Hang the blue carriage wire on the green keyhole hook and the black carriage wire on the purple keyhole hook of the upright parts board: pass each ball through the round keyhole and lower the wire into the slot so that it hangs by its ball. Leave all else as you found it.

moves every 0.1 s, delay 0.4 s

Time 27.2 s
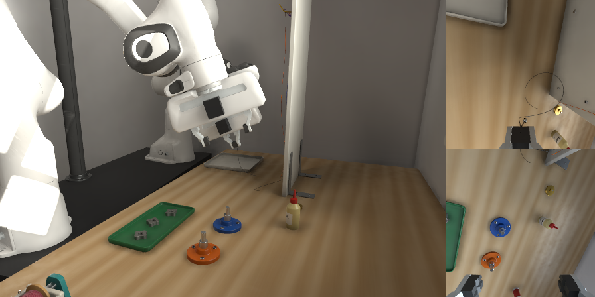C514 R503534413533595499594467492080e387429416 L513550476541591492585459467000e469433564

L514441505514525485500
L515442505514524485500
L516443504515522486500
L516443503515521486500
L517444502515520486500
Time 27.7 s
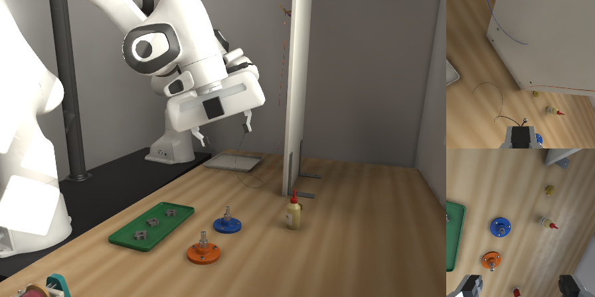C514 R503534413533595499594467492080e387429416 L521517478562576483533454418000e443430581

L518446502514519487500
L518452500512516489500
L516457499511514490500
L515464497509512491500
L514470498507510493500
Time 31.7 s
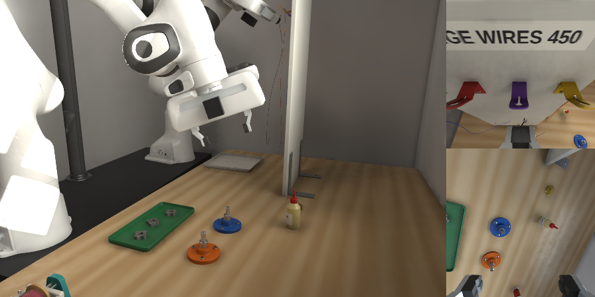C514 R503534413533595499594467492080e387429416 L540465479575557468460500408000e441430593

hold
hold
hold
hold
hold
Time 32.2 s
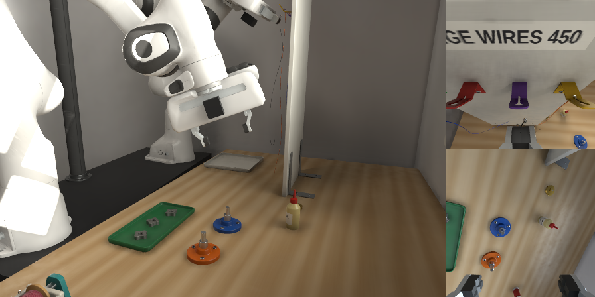C514 R503534413533595499594467492080e387429416 L540465479575557468460500408000e441430593

hold
hold
hold
hold
hold
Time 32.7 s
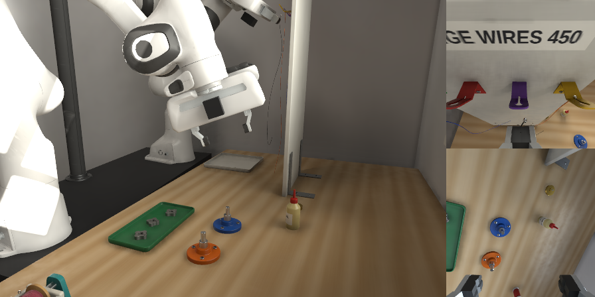C514 R503534413533595499594467492080e387429416 L540465479575557468460500408000e441430593

hold
hold
hold
hold
hold
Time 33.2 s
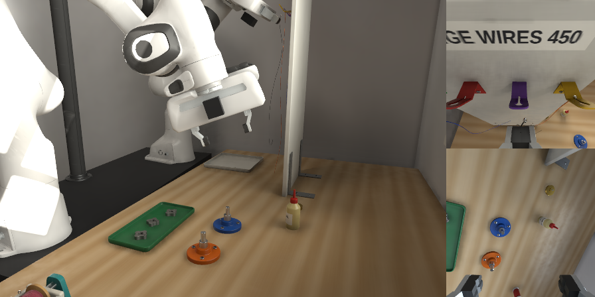C514 R503534413533595499594467492080e387429416 L540465479575557468460500408000e441430593

L504497501
L507495502
L507496502
L504497499
L503497498
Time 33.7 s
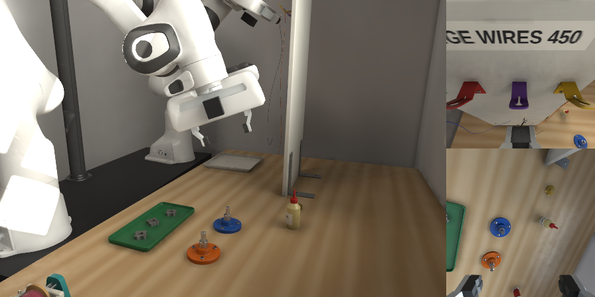C514 R503534413533595499594467492080e387429416 L540465479575557468460500408000e441430593

L503498499
L503498499
L502497497
L502499497
L501501499
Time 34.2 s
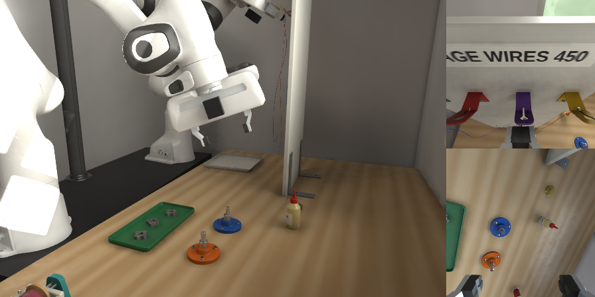C514 R503534413533595499594467492080e387429416 L543463479575558468460500408000e443430592

L502503500
L503504499
L503505498
L503504499
L502503500
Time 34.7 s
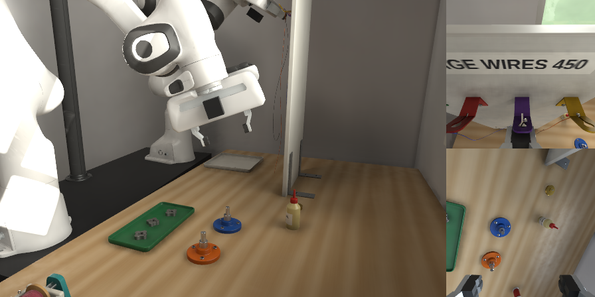C514 R503534413533595499594467492080e387429416 L544462478575557468460500408000e444430591

L502503500
hold
hold
hold
hold
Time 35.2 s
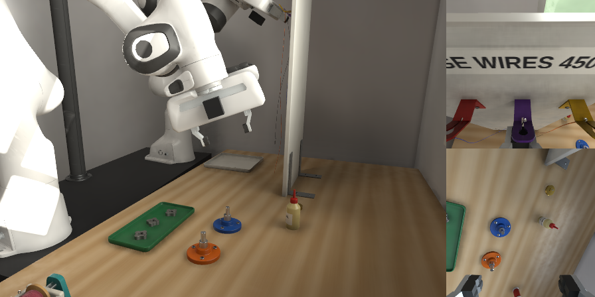C514 R503534413533595499594467492080e387429416 L546465477575557468460500408000e445429590

hold
hold
hold
hold
hold
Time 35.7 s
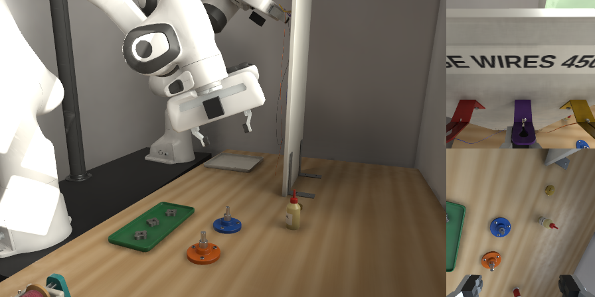C514 R503534413533595499594467492080e387429416 L546465477575557468460500408000e445429590

hold
hold
hold
hold
L500500500500500500510
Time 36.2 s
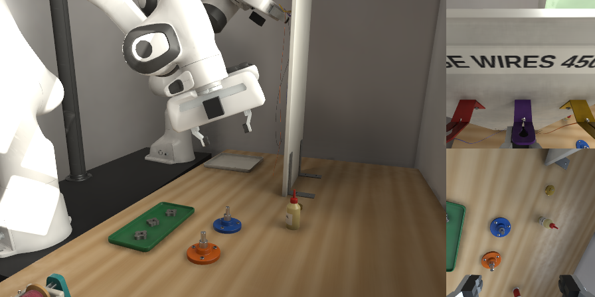C514 R503534413533595499594467492080e387429416 L546465477575557468460500408000e445429590

hold
hold
hold
L495500502500500500540
L486501506500500501540
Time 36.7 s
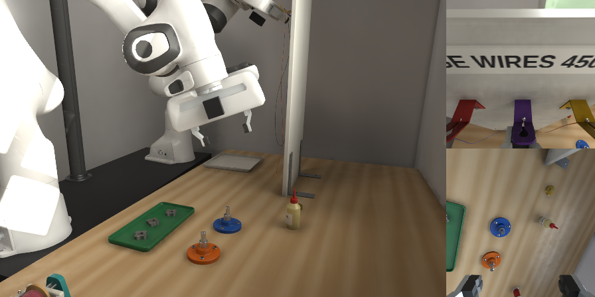C514 R503534413533595499594467492080e387429416 L546465477575557468460500408004e445429590

L476502510501500502540
L468505513502500505530
L465508514503500507500
L467508514504500508500
L476507510504500507500
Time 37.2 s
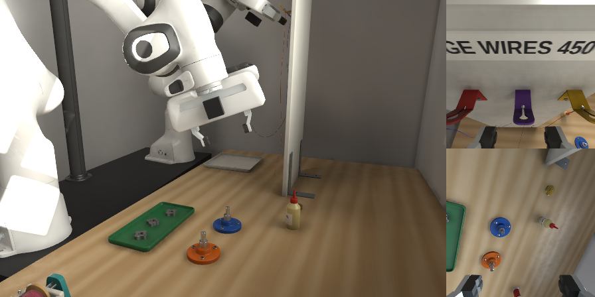C514 R503534413533595499594467492080e387429416 L540465480574559468460500408050e441430594

L489504505502500505500
hold
hold
L500500499
hold
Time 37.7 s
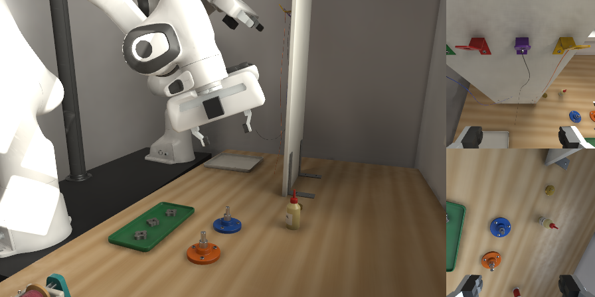C514 R503534413533595499594467492080e387429416 L526468486568568471460500408080e436433604

hold
hold
hold
hold
hold
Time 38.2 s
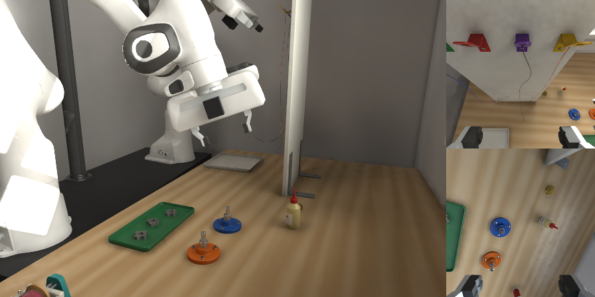C514 R503534413533595499594467492080e387429416 L526469486567569471460500408080e436433604

hold
hold
hold
hold
hold
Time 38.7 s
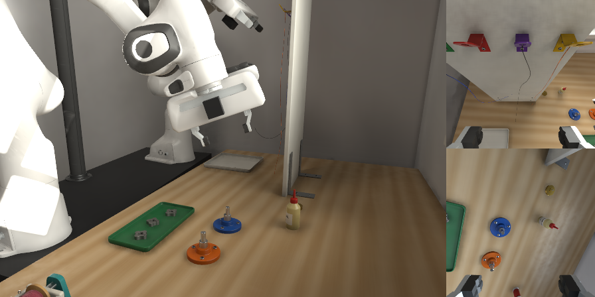C514 R503534413533595499594467492080e387429416 L526469486567569471460500408080e436433604

hold
hold
hold
hold
hold
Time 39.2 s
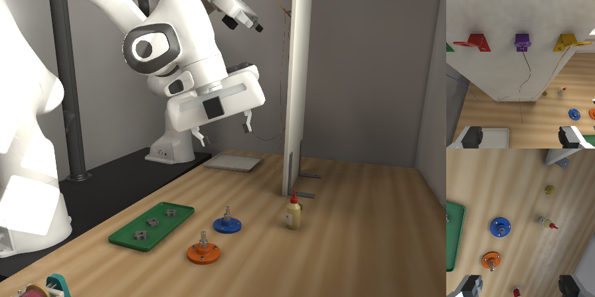C514 R503534413533595499594467492080e387429416 L526469486567569471460500408080e436433604

hold
hold
hold
hold
hold
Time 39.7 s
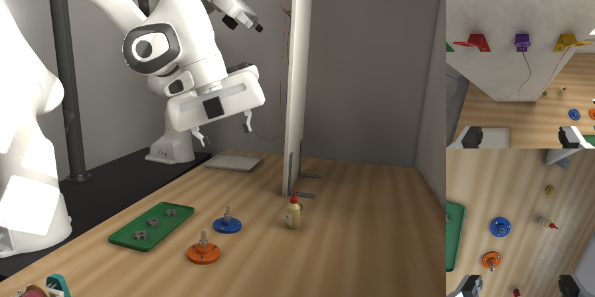C514 R503534413533595499594467492080e387429416 L526469486567569471460500408080e436433604

hold
hold
hold
hold
hold
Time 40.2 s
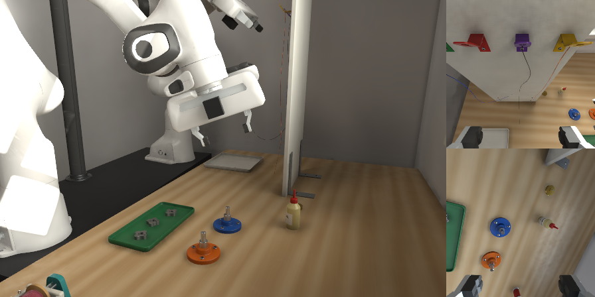C514 R503534413533595499594467492080e387429416 L526469486567569471460500408080e436433604

hold
hold
hold
hold
hold
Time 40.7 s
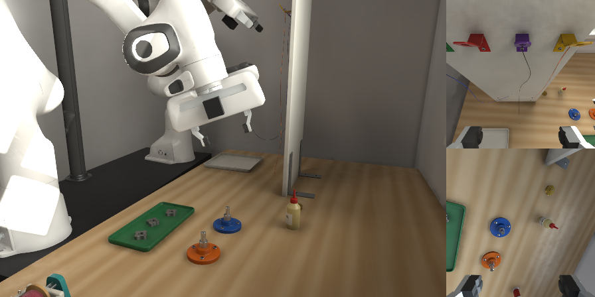C514 R503534413533595499594467492080e387429416 L526469486567569471460500408080e436433604

done
